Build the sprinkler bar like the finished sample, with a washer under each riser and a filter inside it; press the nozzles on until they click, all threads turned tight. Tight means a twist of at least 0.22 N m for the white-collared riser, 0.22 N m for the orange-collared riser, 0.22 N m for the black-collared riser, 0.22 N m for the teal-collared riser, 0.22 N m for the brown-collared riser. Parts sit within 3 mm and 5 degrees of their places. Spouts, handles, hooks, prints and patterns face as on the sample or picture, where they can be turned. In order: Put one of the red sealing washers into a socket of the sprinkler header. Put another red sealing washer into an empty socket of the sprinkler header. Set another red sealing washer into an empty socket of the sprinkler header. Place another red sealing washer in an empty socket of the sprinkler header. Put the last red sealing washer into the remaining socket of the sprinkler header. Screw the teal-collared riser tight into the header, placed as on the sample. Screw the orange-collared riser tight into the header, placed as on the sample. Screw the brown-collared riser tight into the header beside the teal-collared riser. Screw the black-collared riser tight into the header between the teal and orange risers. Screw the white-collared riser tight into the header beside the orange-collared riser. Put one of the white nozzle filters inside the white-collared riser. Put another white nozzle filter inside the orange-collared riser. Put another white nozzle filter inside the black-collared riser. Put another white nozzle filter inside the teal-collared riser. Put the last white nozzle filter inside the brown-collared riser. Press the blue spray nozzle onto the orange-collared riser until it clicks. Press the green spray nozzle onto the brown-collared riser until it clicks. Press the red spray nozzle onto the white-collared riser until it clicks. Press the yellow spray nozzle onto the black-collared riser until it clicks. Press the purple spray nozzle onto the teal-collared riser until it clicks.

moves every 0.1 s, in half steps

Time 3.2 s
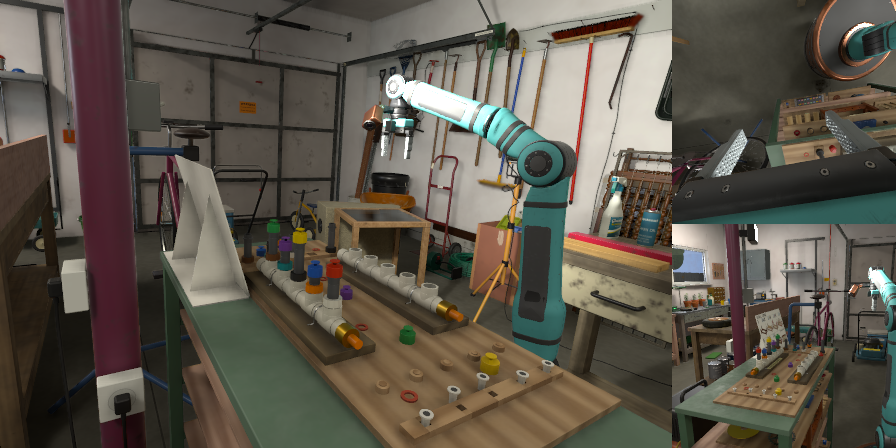C513 R552518609500600500555500417110

R504498498
R501492484
R498480459
R493474424500502500500
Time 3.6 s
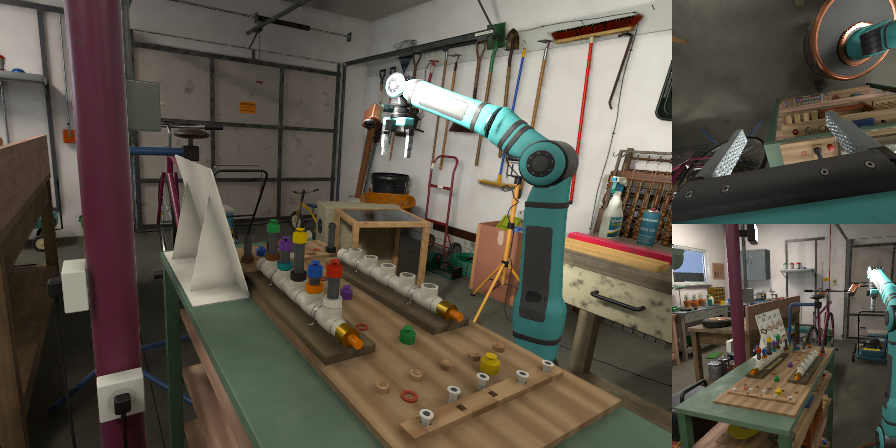C513 R552516605500600500555500417110

R488472395
R484478377
R482480369501502502500
R482484369499504503500
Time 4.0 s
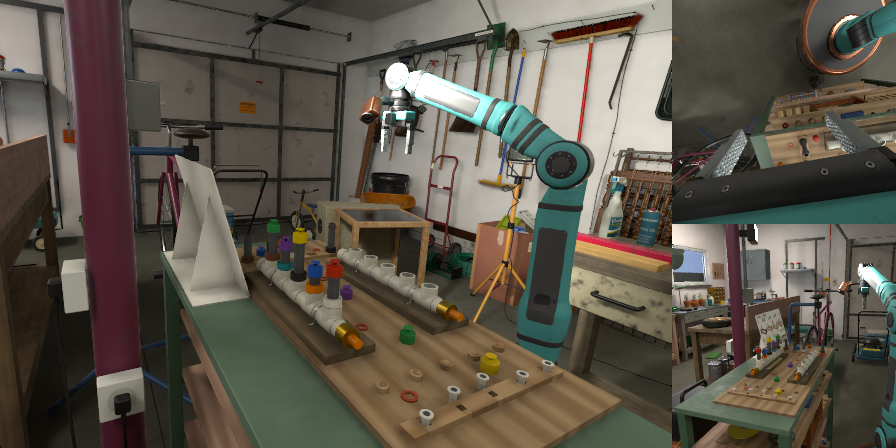C513 R548513584500600501554501416110

R484484368
R484486368498502501500
R483486366498502501500
R481488365
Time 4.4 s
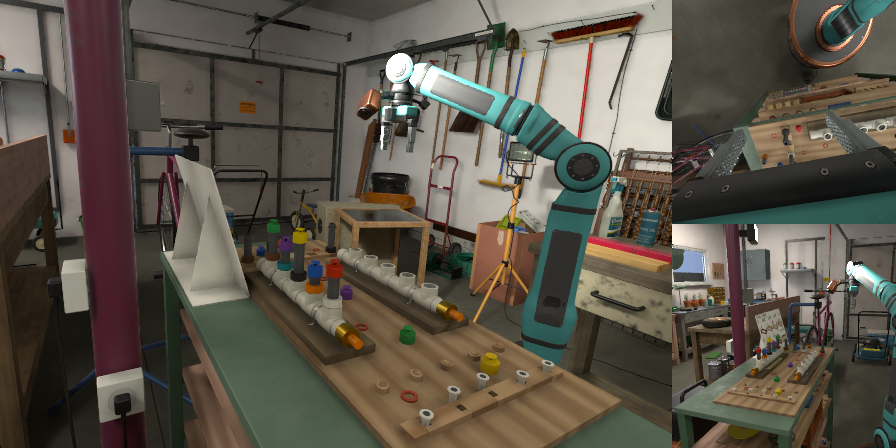C513 R545511560500600501553501415110

R483488366498504501500
R483490366
R483488366
R483490365498502501500
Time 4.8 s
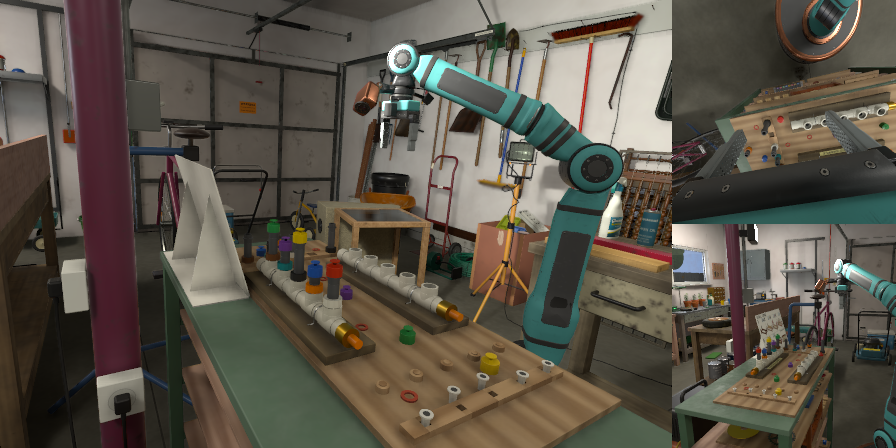C513 R542509536500600501551501414110

R481490365
R481492365498504501500
R482492367
R482492367
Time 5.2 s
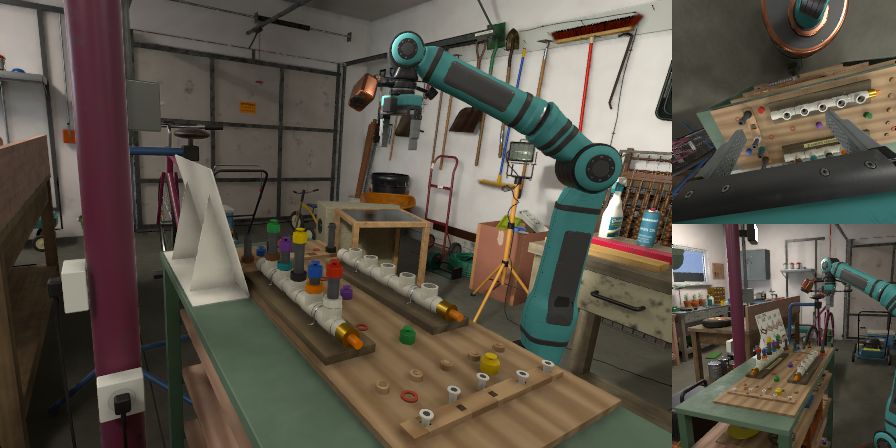C513 R538508512500600501550501413110

R482492367498502501500
R481492365
R481492365498504501500
R481492365
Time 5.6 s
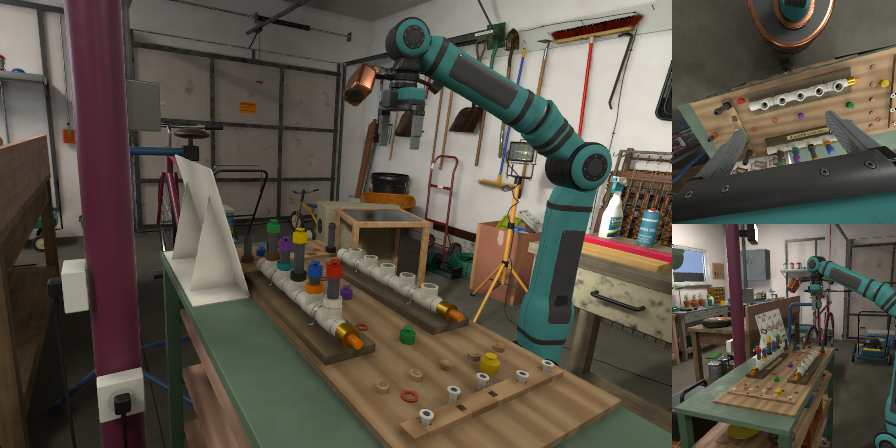C513 R535507488500600501548501412110

R481492365
R483494371497502499500
R484494377
R485496399498502501500
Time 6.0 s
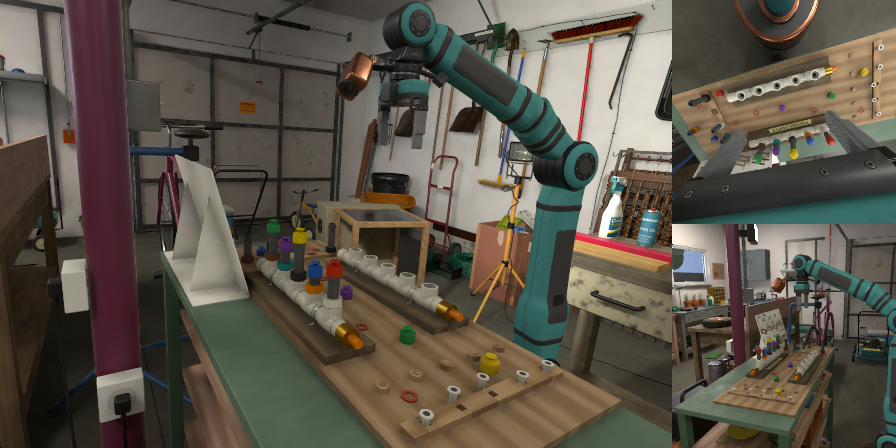C513 R531506466500600501547501412110

R489496425498502501500
R495496456
R499496478
R500498491
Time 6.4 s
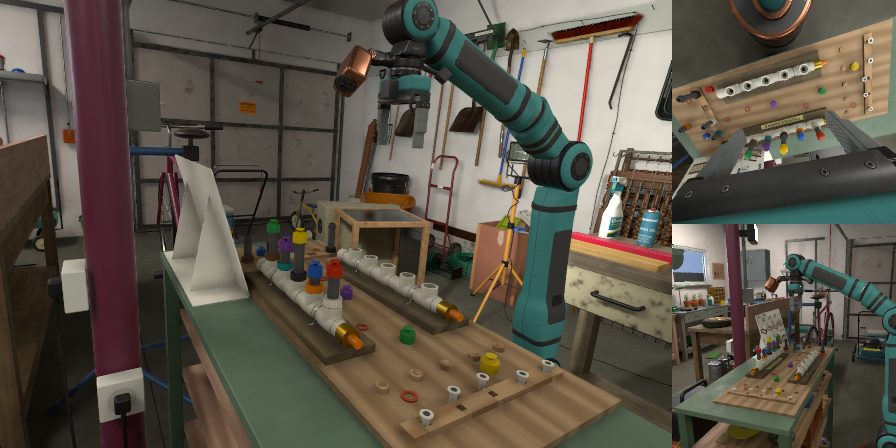C513 R530505458500600500547500412110

hold
R502498499
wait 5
R505496502
hold
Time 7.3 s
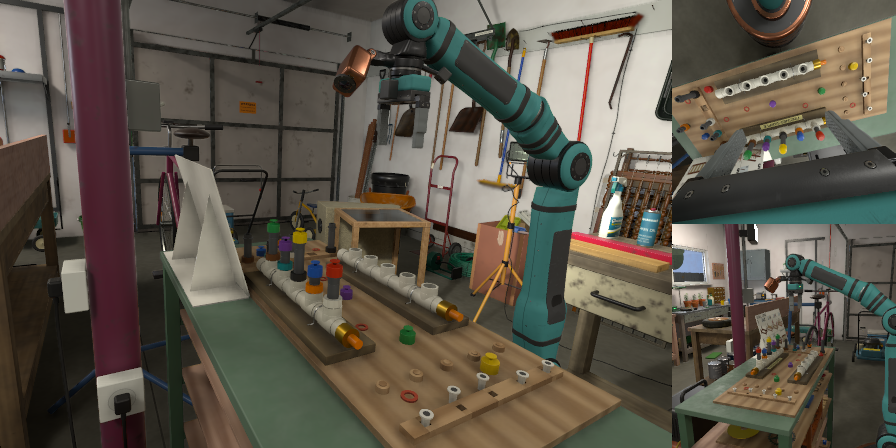C513 R530505457500600500547500412110

hold
hold
R499500503500498500460
R486506518500490500460
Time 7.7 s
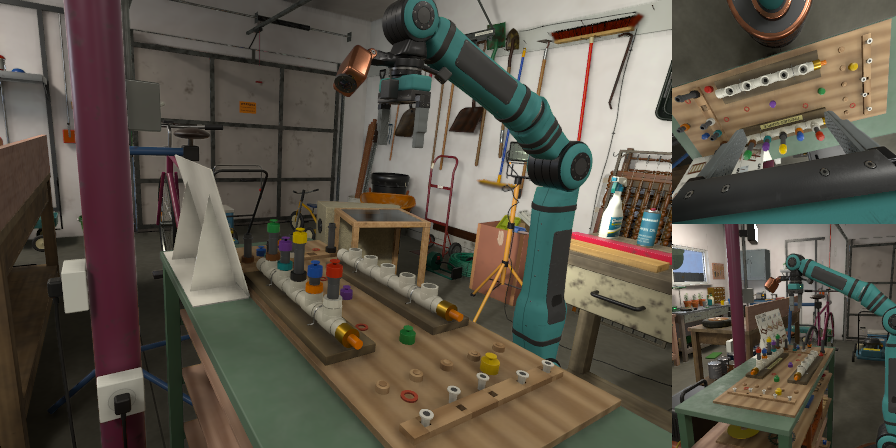C513 R530505458500600500547500412097

R470518534500480500460
R450538554500464500460
R440558566500450500470
R435572573500436500500
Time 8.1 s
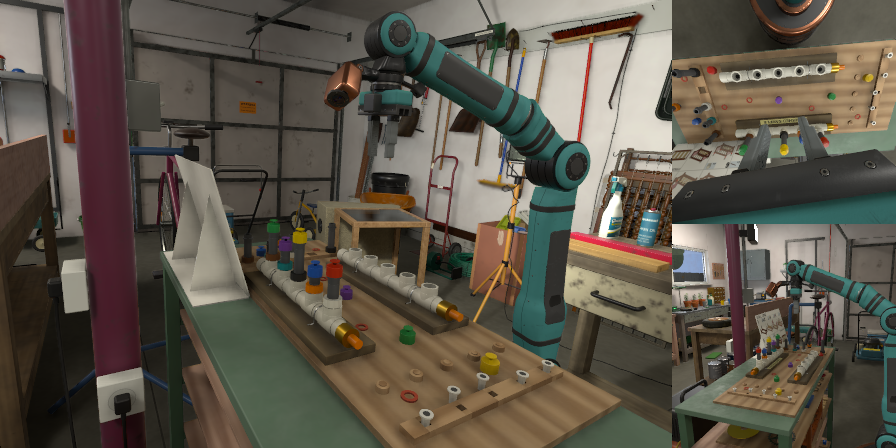C513 R521513467500600500567500426039

R436578575500430500500
R437580572501424502500
R436580570501422502500
R438582569501420502500
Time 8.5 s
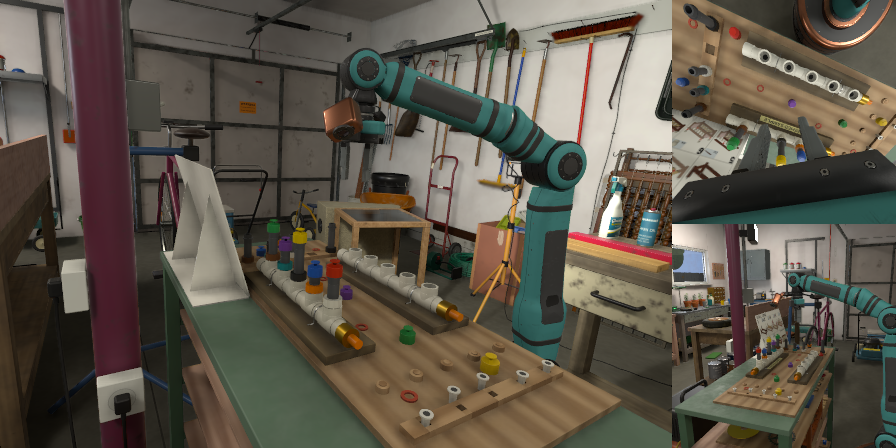C513 R509528480500600500593500464039

R438584569500420500500
R439586568500420500500
R439586567500422500500
R440586566503428501500
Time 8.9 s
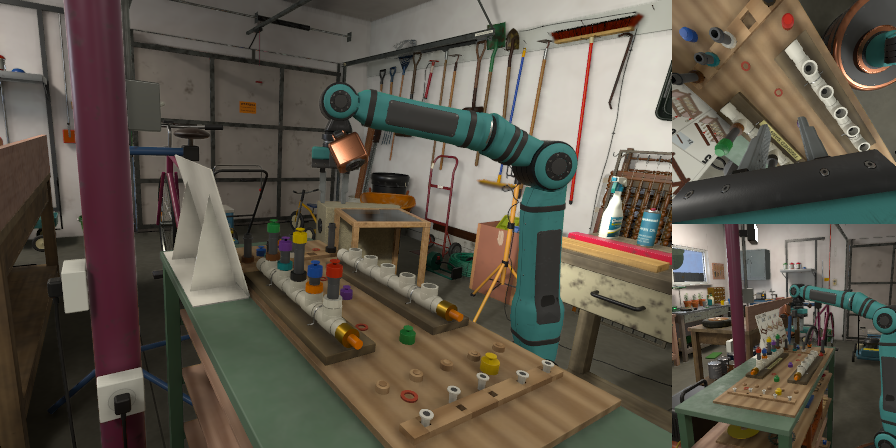C513 R497544492500600499599500513039

R440588566503434501500
R441588563501446502500
R443590562500458500500
R445594561500476500500
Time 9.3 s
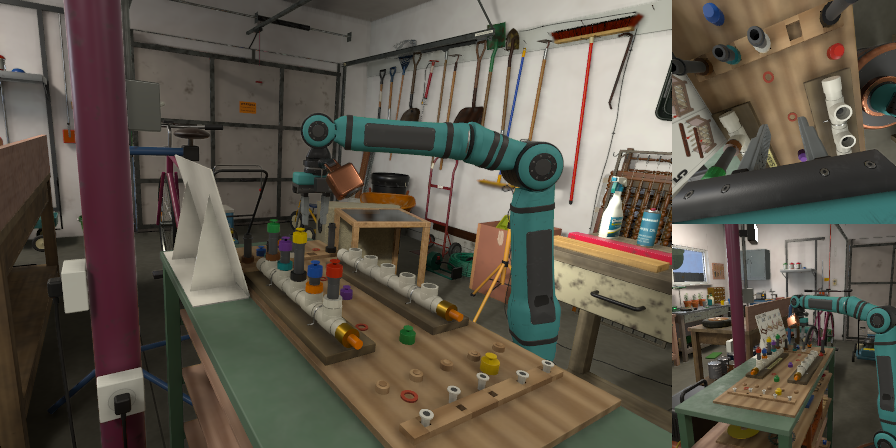C513 R486561503500600500590500544039

R448594558
R453592551
R462584542
R476570529
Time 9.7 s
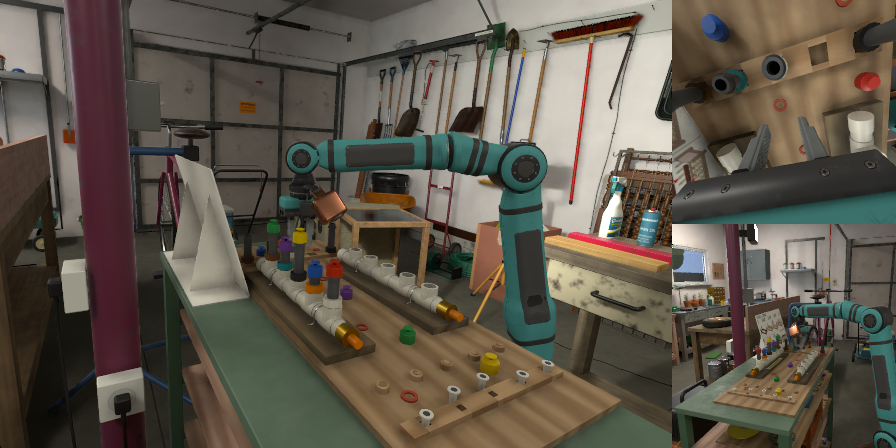C513 R477578512500600500589500546039

R486550518
R495530509
R499514503
R502504499
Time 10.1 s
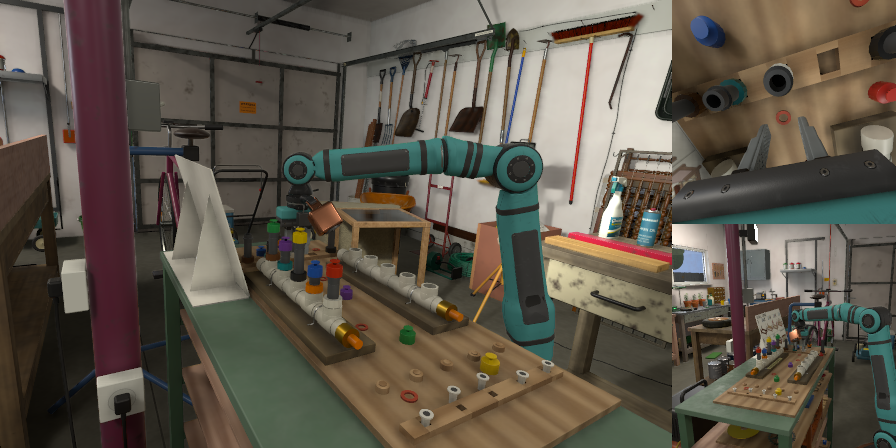C513 R476583514500600500589500546039

R504500498
hold
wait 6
R503512496
R502528495
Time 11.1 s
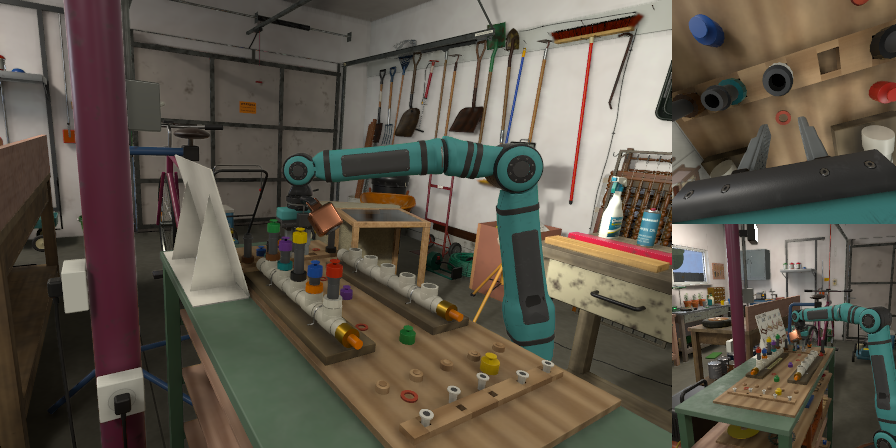C513 R476584514500600500589500546039

R500538496
R501536497
R502526499
R504518498
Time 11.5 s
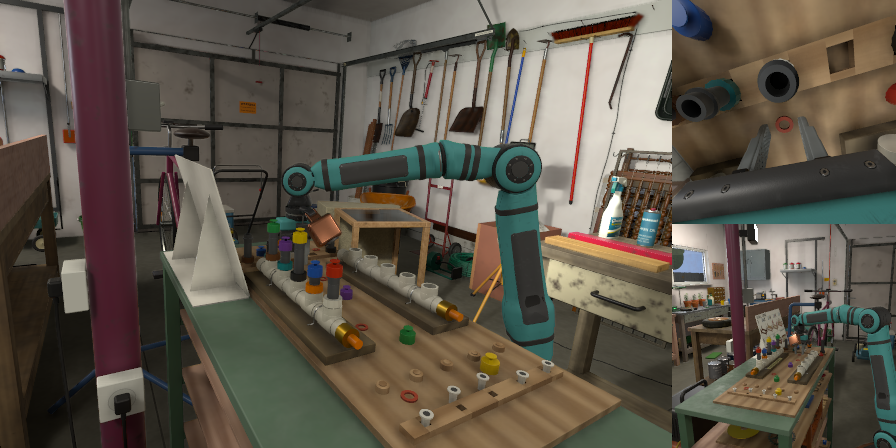C513 R476591513500600500589500546039

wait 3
R503500501
R503502501
hold
hold
R502502499500500500482
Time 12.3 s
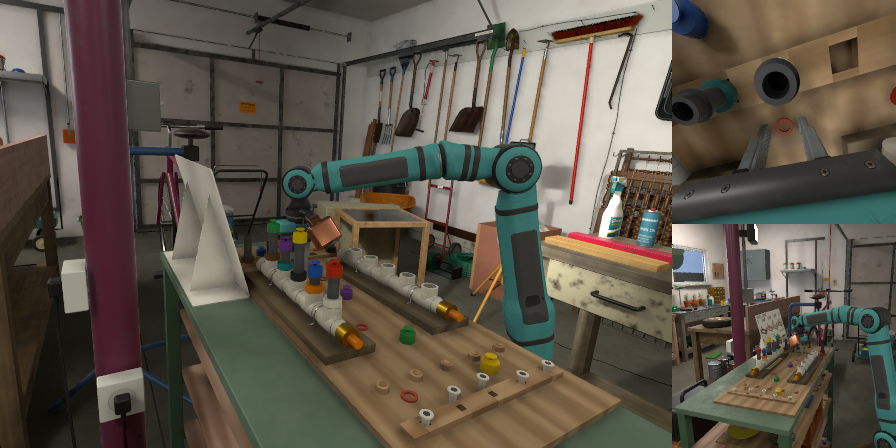C513 R476592513500600500589500546039

hold
hold
hold
R504490500500500500496
R510466498
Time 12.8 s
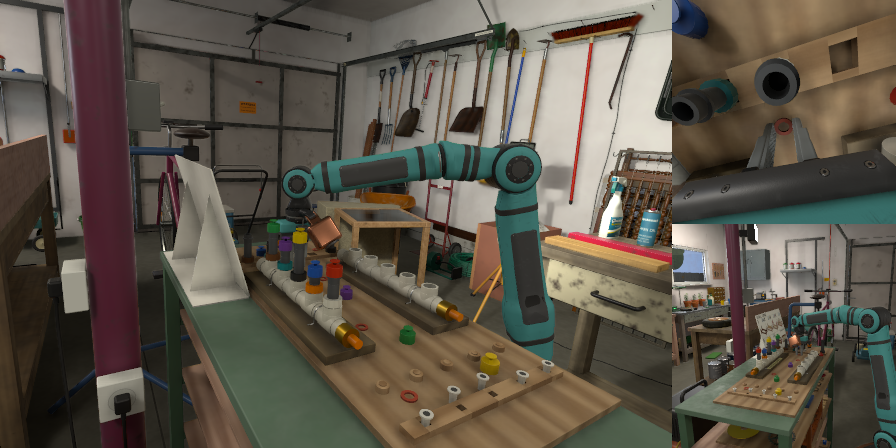C513 R476592513500600500589500546024

R528438493
R555420490
R581418484
R598422483
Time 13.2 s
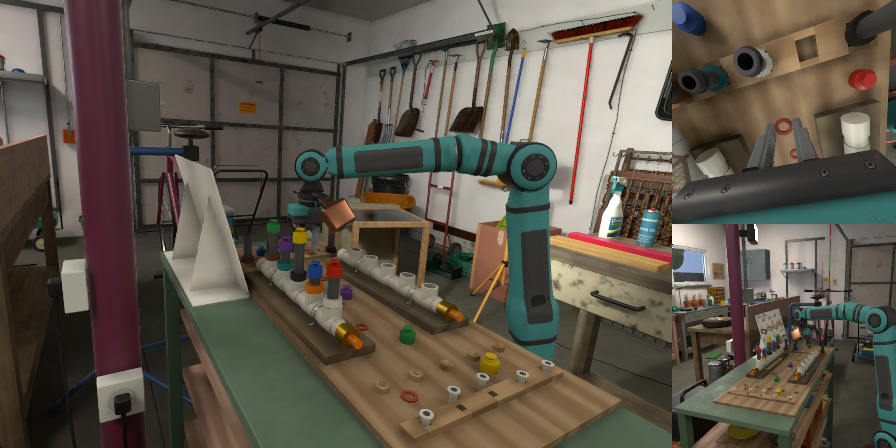C513 R486579511500600500589500546024

R605428479
R608434480
R608442480
R604452482
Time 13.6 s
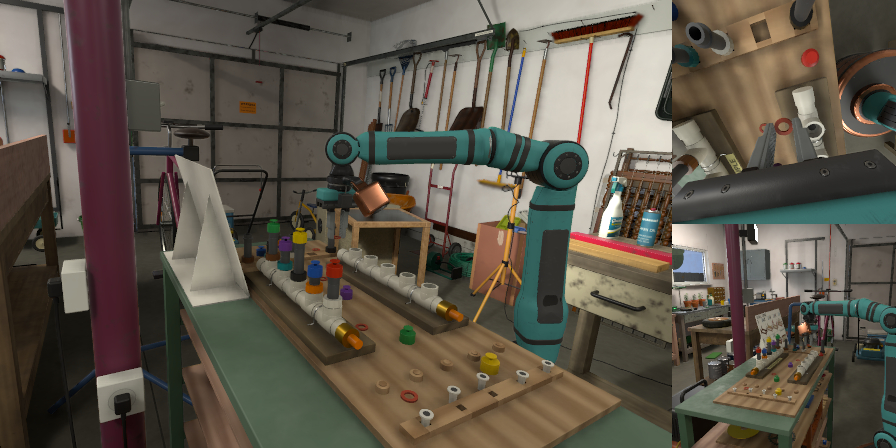C513 R505568508500600500589500546024

R589470482
R565490487
R540504492
R519508498
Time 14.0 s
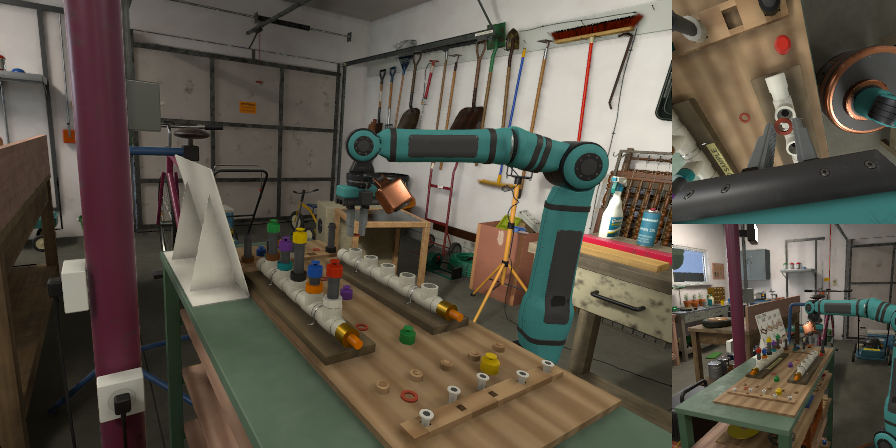C513 R515566506500600500589500546024

R508508498
hold
hold
hold
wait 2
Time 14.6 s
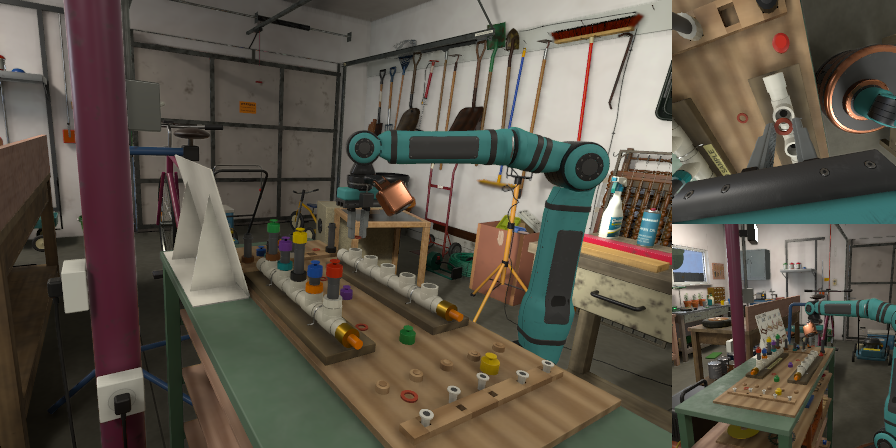C513 R516567506500600500589500546024

R502512499
R502526499
R502534499
R504532498
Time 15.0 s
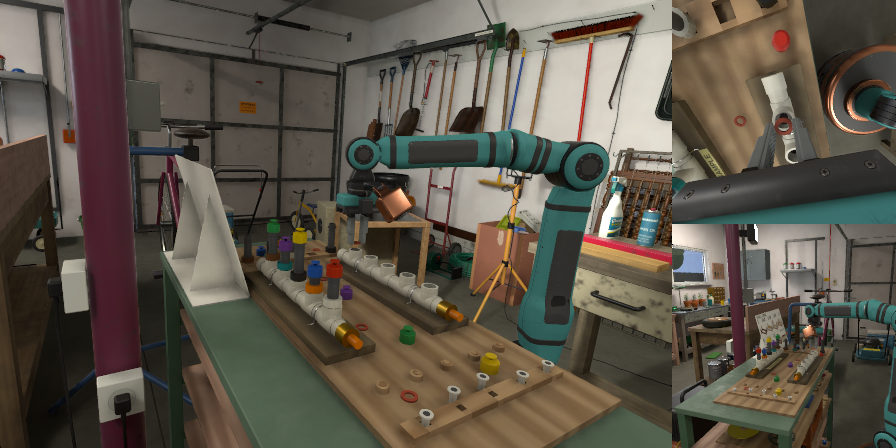C513 R516572506500600500589500546024

R502524499
R502516499
R503508501
hold
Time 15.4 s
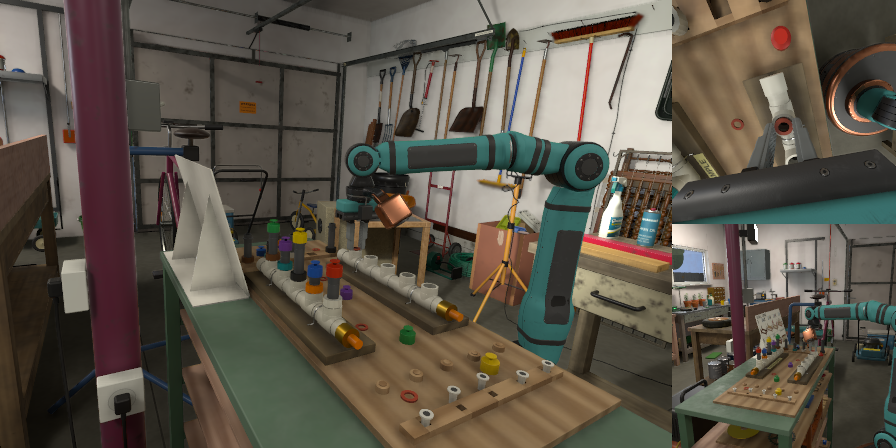C513 R516575506500600500589500546024

R502500499
R502498499
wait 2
R503498501501500502515
hold
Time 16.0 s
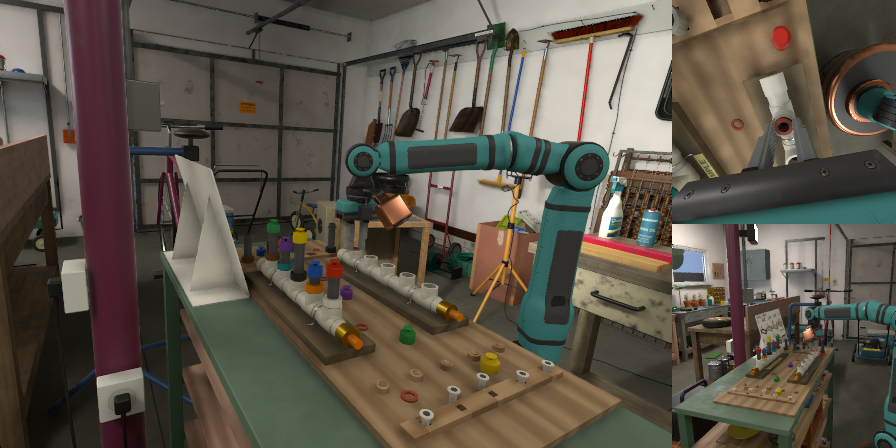C513 R515575506500600500589500546033

R504498498500500500500
hold
R503494501500502500500
R497476508500508500500
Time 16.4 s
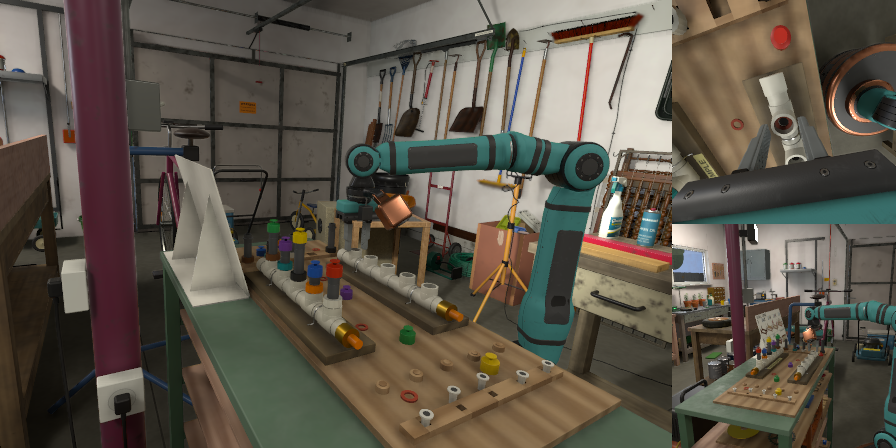C513 R516575506500600500589500546039

R493454519500520500500
R479436541500542500500
R466428565500564500500
R456430585500584500500
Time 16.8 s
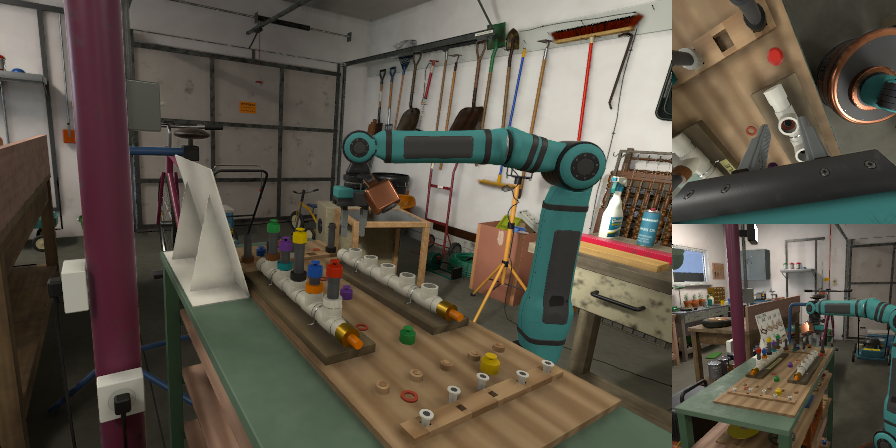C513 R512565512500600500597500525039

R451436594500596500500
R449446599501604502500
R447458603501610502500
R446474605501612502500
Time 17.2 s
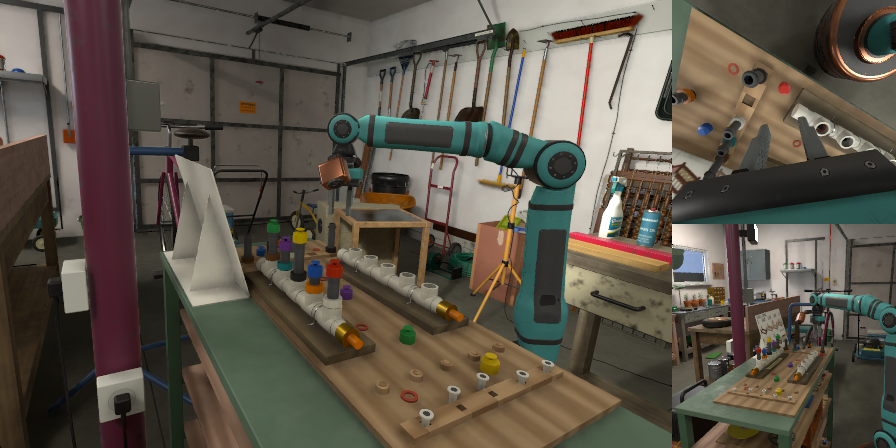C513 R502556529500600499593500463039

R447492607502614499500
R448520602502614499500
R451548594503612501500
R462576578503608501500
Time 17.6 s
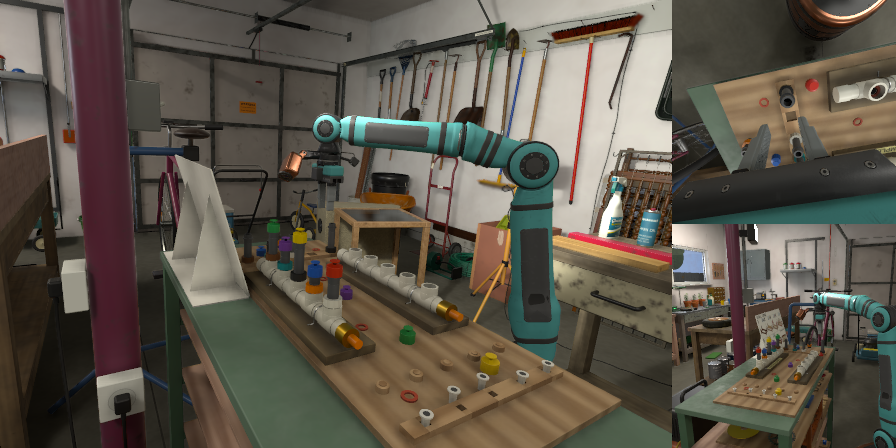C513 R492558547500600499546499411039

R473594559503600501500
R484604536501586502500
R491598519501572502500
R497580508501552502500
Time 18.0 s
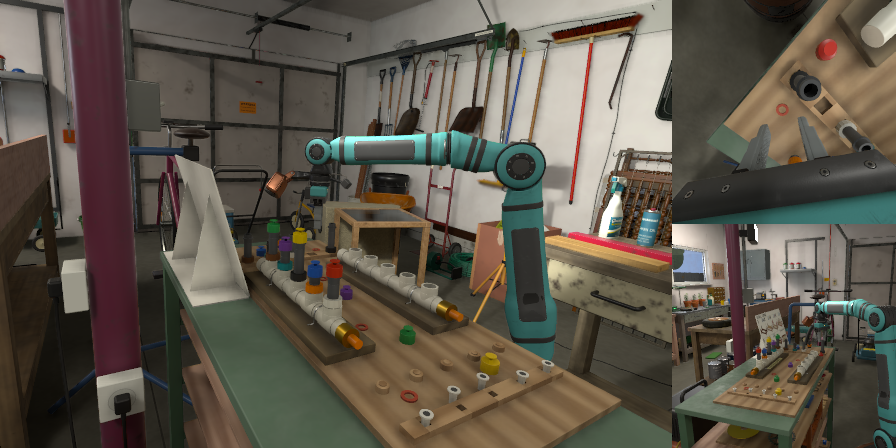C513 R488575556500600499490499400039

R499558503503534501500
R503534501
R502516499
hold
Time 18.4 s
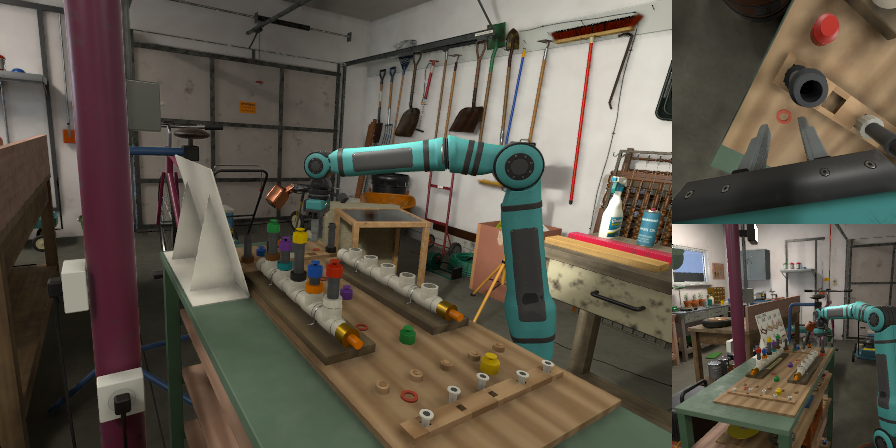C513 R488583556500600500475500403039

R502500499500500500500
hold
hold
R503512501
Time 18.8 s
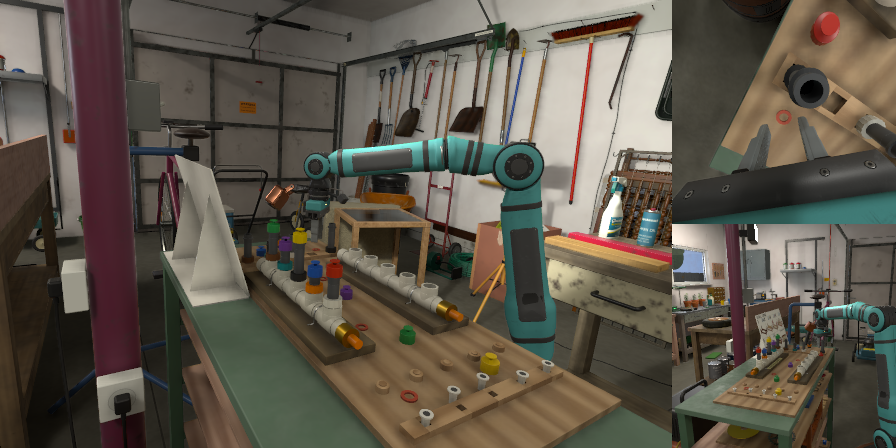C513 R488584556500600500475500403039

R503526501
R503534501
R502532499
R504524498
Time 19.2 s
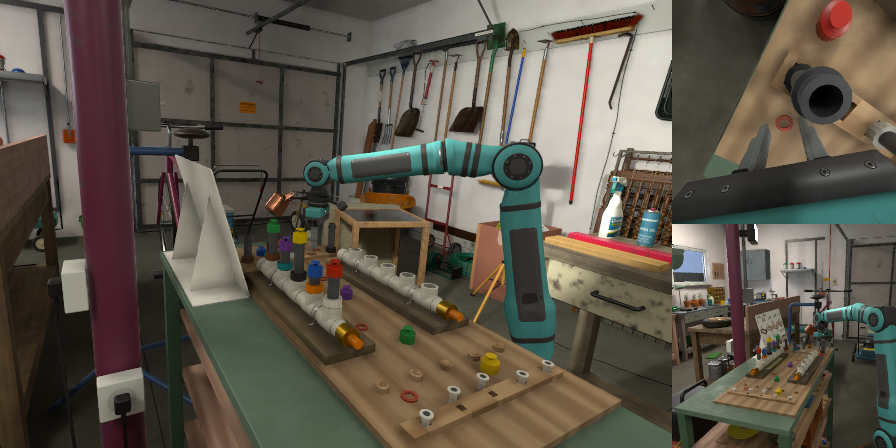C513 R487589557500600500475500403039

R504516498
hold
hold
R503498501
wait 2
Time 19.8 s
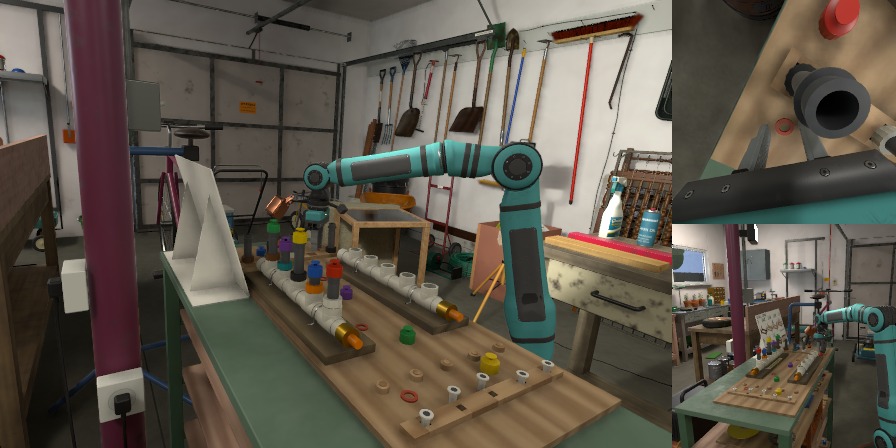C513 R488592557500600500475500403039

R502498499500500500482
hold
hold
hold
R504492498
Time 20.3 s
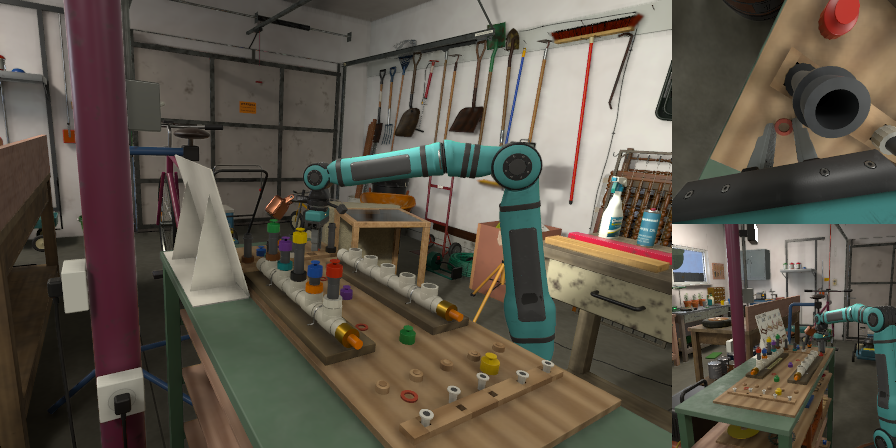C513 R487592557500600500475500403024

R504470498500500500496
R505440497
R507408492
R513388481
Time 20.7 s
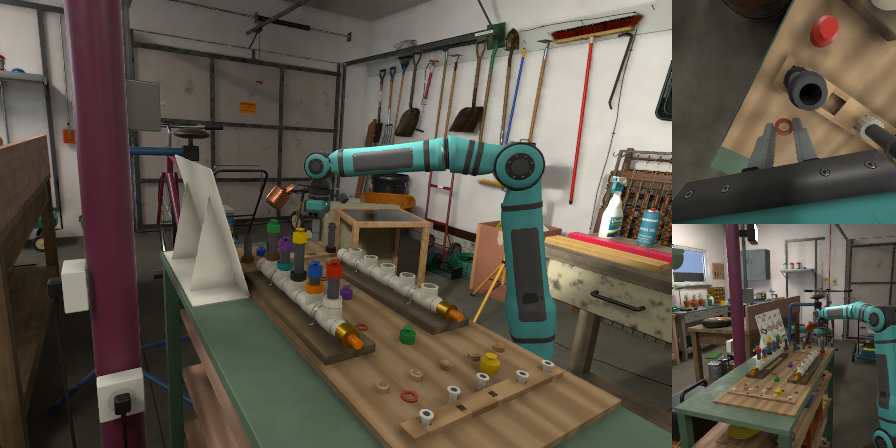C513 R488581556500600500475500403024

R521380466
R532386450
R541400432
R548416415
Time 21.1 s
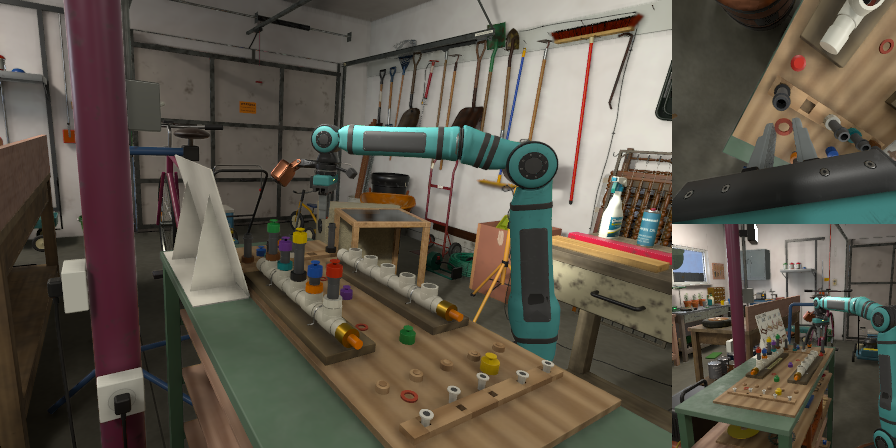C513 R494562546500600501475501403024

R556436403
R561454394
R563472391
R564486388
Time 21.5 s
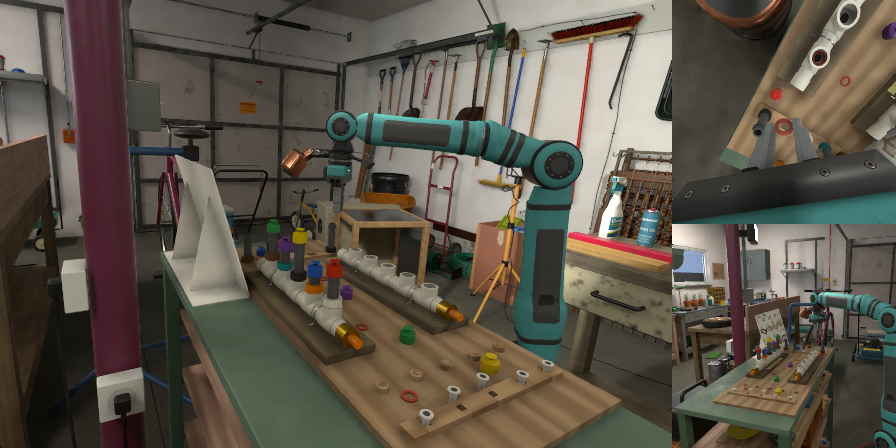C513 R504554527500600501475501403024

R566500387498500501500
R566510387
R564520388
R562528391
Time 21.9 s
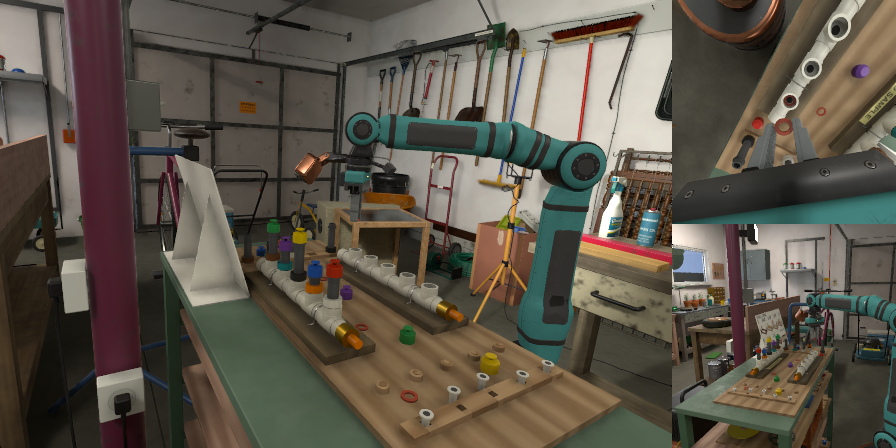C513 R514556510500600501475501403024

R558534398
R550540410
R539540433
R526534457
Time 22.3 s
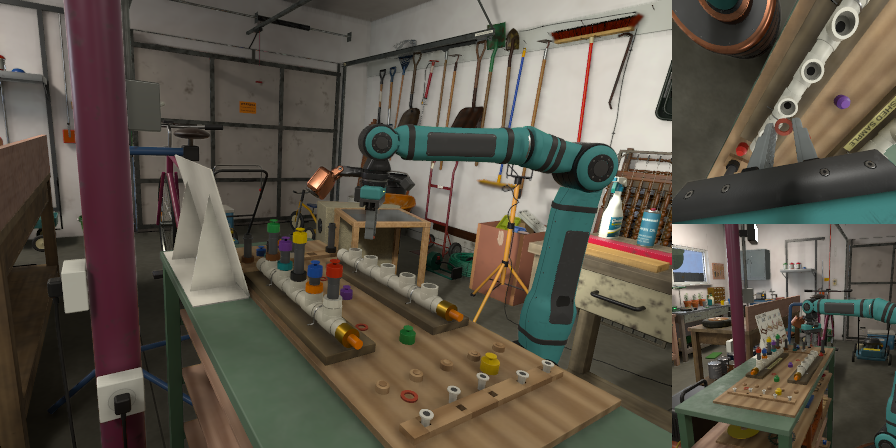C513 R524564492500600501475500403024

R515524480
R506514493
R502506499
R502502499
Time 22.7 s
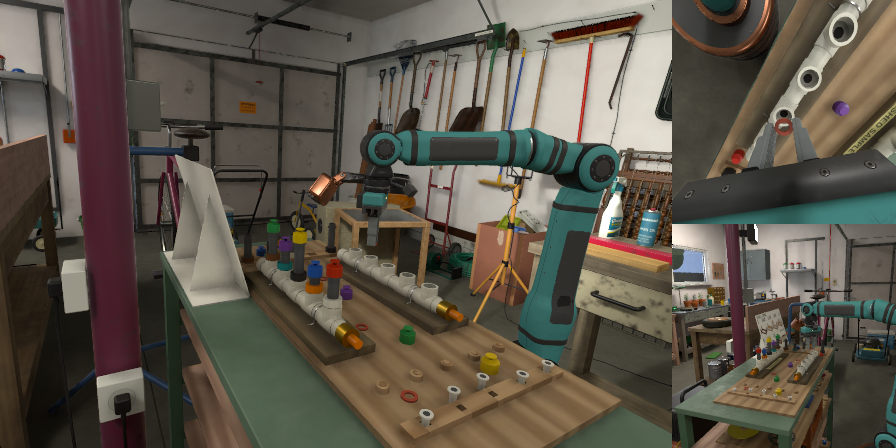C513 R525567491500600500475500403024

hold
hold
hold
R503512501
R503526501
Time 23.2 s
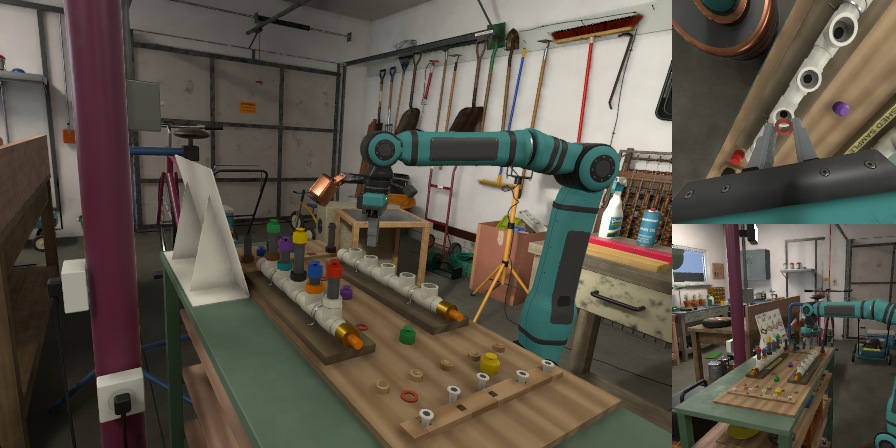C513 R525567491500600500475500403024

R501534502
R501532502
R502526499
R502518499
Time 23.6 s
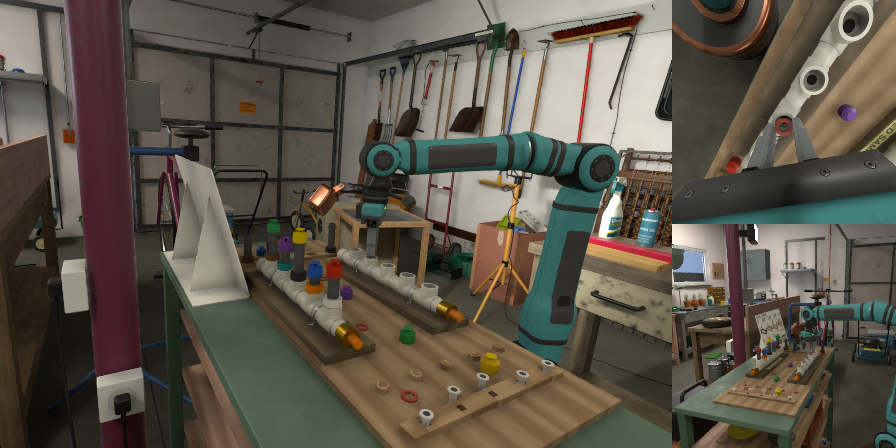C513 R524574491500600500475500403024

R502508499
R503504501
hold
hold
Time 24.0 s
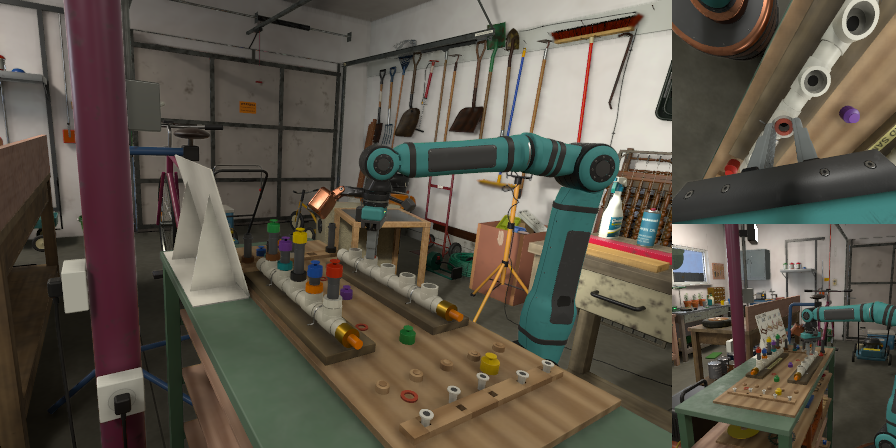C513 R525575491500600500475500403024

hold
R502498499500500500515
hold
hold
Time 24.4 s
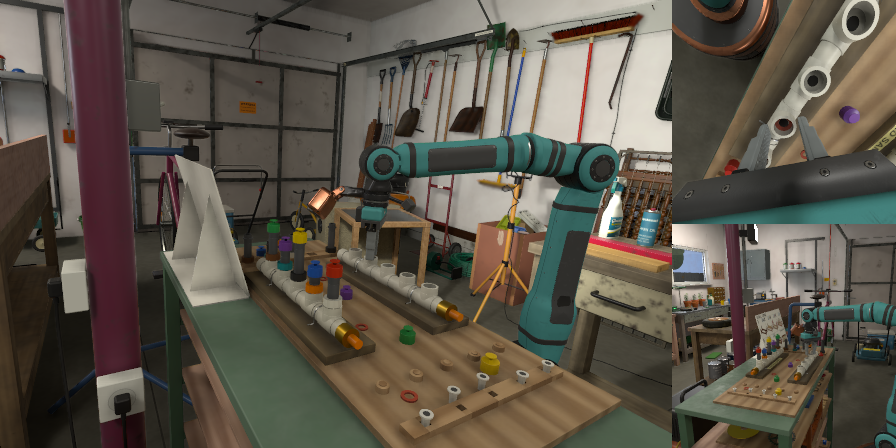C513 R524575491500600500475500403039

hold
R501494502
R496482502500502500500
R486470502500506500500
R457474503500512500500
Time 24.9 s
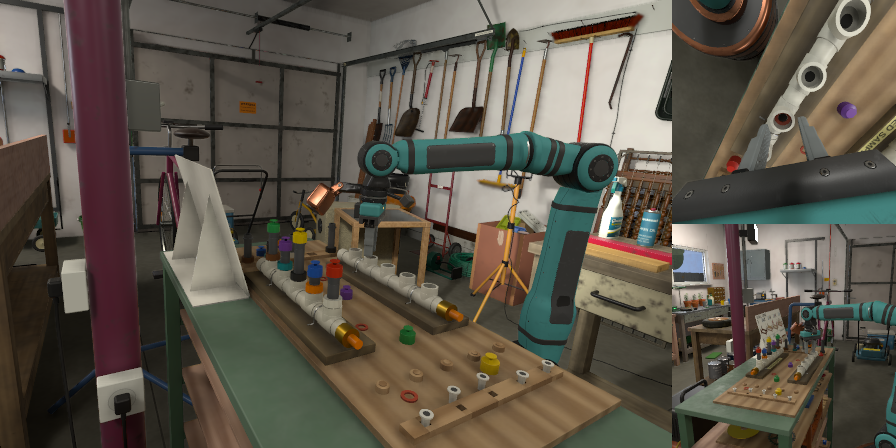C513 R523572491500600500473500404039

R427488504500520500500
R401512505500528500500
R394530506500532500500
R401542507500532500500
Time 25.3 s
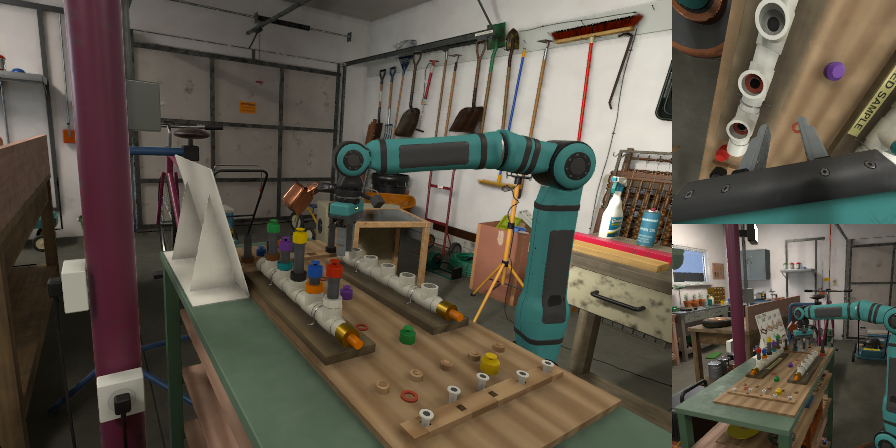C513 R505575492500600500457500410039

R418546505500528500500
R444544504501520502500
R468536502501512502500
R489522501
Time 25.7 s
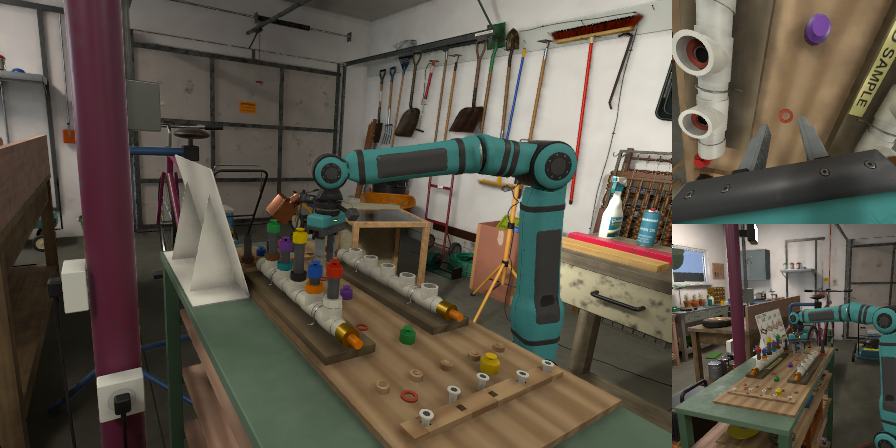C513 R495583492500600500447500415039

R497512499
R502504499
hold
R502500499
R502498499
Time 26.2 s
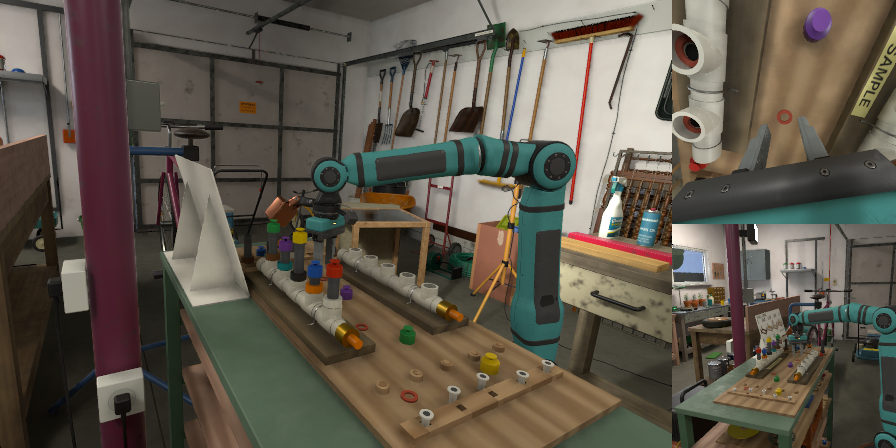C513 R495584492500600500447500415039

hold
hold
R502512499
R500526500
R500536500
